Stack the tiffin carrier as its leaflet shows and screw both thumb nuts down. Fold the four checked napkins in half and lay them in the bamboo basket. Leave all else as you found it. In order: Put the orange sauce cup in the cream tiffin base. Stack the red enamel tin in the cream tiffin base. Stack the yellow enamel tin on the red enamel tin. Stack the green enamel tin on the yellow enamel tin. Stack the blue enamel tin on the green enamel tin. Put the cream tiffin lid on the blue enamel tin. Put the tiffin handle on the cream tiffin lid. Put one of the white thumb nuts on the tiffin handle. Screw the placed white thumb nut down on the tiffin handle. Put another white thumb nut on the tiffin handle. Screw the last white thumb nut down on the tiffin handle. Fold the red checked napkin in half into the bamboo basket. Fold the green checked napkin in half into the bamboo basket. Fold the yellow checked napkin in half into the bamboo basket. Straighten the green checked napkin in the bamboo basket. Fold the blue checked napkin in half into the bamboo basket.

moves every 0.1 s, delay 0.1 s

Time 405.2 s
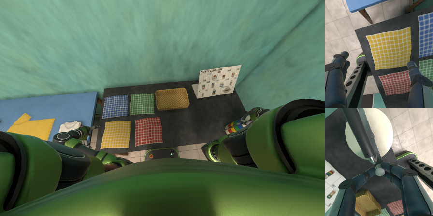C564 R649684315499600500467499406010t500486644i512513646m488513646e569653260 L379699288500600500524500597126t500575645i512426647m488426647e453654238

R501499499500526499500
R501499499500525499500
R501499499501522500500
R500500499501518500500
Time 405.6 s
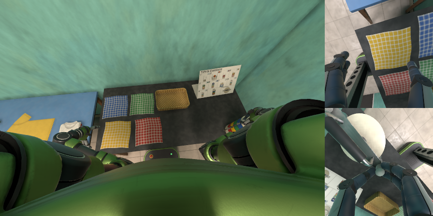C564 R649684315500600500441500419010t500486644i512513646m488513646e567654259 L379699288500600500524500597126t500575645i512426647m488426647e453654238

R500500499500512500500
R500499499500507499500
hold
hold
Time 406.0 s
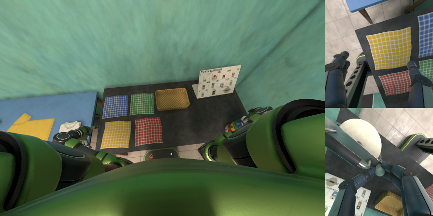C564 R649684315500600500430500428010t500486644i512513646m488513646e566654259 L379699288500600500524500597126t500575645i512426647m488426647e453654238

R500500499500500500500
hold
Rt500504499i500496499m500496499
Rt500501500i500499500m500499500
Rt500499500i500501500m500501500
Rt500498500i500502500m500502500
Rt500498500i500502500m500502500
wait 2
R500499499
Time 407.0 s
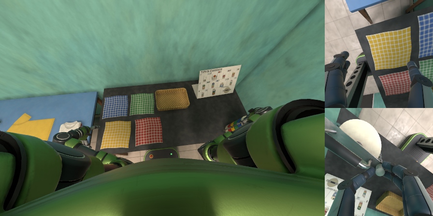C564 R649684315500600500430500428016t500483645i512515646m488516646e566654259 L379699288500600500524500597126t500575645i512426647m488426647e453654238

hold
Rt500501500
R500499499500497500500
R500499499500490500500
R500499499500480500500
R499499499500468500500
R499499499500459500500m500500499
